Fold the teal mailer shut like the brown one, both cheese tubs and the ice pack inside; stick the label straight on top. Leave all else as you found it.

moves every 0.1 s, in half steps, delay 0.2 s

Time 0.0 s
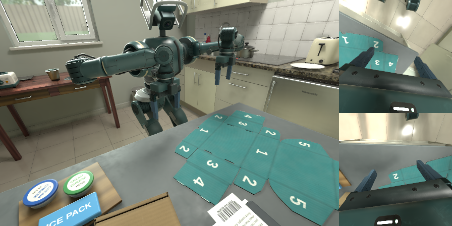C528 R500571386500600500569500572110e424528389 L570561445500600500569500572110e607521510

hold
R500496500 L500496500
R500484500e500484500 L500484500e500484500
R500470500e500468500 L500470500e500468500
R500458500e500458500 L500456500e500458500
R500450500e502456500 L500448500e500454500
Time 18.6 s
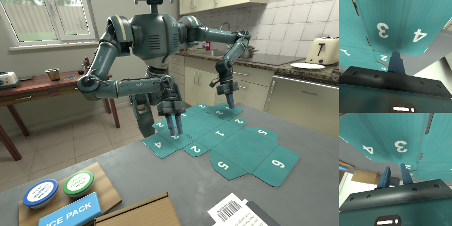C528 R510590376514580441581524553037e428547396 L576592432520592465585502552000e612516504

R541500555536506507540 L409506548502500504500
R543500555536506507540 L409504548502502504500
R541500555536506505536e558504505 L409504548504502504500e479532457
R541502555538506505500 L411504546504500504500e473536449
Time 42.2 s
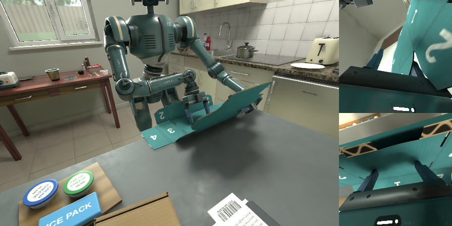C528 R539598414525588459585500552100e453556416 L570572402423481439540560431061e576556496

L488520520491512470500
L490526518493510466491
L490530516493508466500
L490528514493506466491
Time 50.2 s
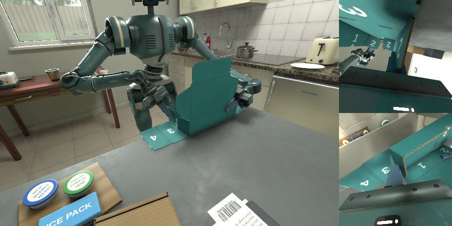C528 R505587408556580480577458547000e401551417 L564584411419532451551499414003e585555508

R523516557496502498500 L498512498
R514510496488504498500 L500512496508498504500
R504500434480504498500 L502512494514498506500
R466496417478504497500 L500512494512500504500
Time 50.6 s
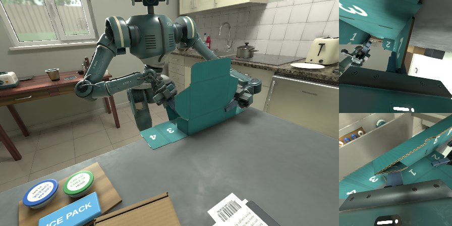C528 R512589419557578476577458548000e407559421 L564584411418532452551500414003e585555507

R429496436478502497500
R407496458476504497500 L498512500502498500500
R405500470474504497500
R424512488472504497500e427458532
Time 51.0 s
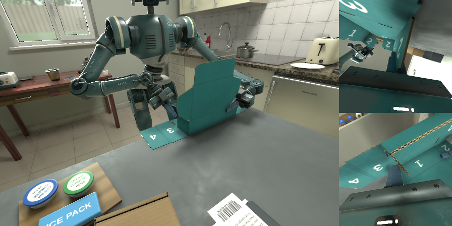C528 R502588403558572461578465552000e392550422 L565584411417532454550507414003e584554505

R444522503468506497500
R456526513466506497500
R456524513466506497500
R456524513466506497500
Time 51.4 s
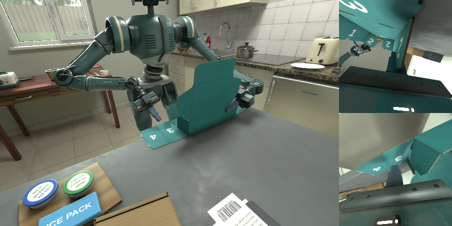C528 R487591402557560444579476556000e380545431 L565584411417532454551507414003e584554505

R458526513464506495500
R468530509464506495500
R476536505466506497500e503528538
R486540500466504497500
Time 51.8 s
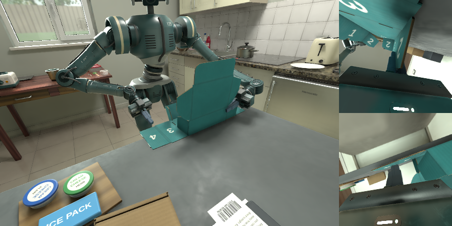C528 R477597405556542428581489557000e376548442 L565584411417532454551507414003e584554505

R496540492464504497500
R509532478464506497500
R521518460468506497500
R533506443478504497500
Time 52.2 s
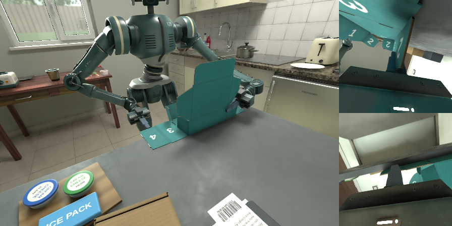C528 R474606405554521418583502555000e381557449 L565584411417532454551507414003e584554505

R540498435488502500500
R527496455494500500500
R510498484
hold
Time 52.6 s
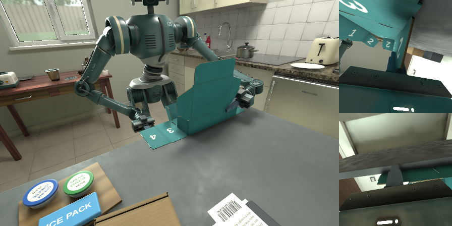C528 R481607393552507415585508552000e389563446 L565584411417532454551507414003e584554505

hold
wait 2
R500502498
R498504498
hold
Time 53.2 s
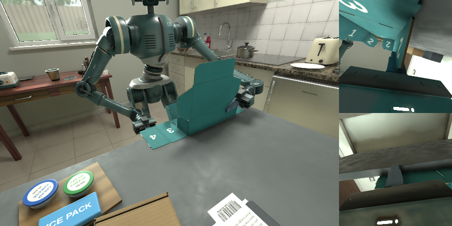C528 R482607392552507415585508552000e390563446 L565584411417532454551507414003e584554505

R500500500
hold
hold
R500466500494500506500
R502432502486502514500
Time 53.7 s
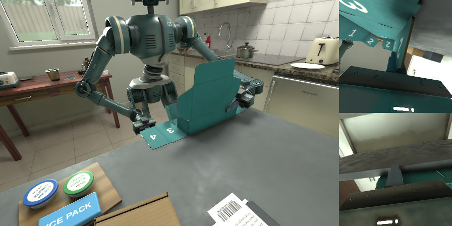C528 R482607392552507415585508552000e389563446 L565584411417532454551507414003e584554505

R502428514482502520500
R503436528481500524500
R515440528483498526500e492492498
R531444525483498528500e506504496
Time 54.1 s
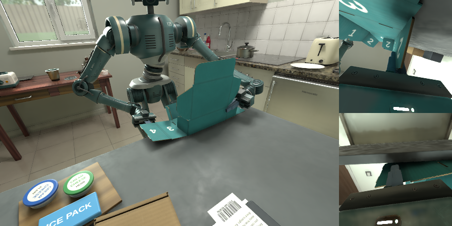C528 R482594394551504414583523550000e385560447 L565584411417531454550507414003e584554505

R541450525481498530500e518516500
R545460527483498528500e528524507
R553472527483498528500e540532509 L496512500498496496500
R555482525483500526500e548534509 L496512502496496494500
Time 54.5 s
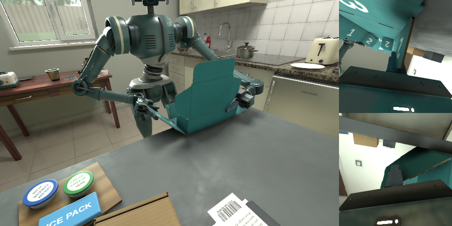C528 R489583400551504414575547547000e388562447 L564584411417532455550507414003e584554505

R550484501490500516500e544526499
R541484473496498508500 L498512500500498498500
R537482457498498506500
R535484461498500506500
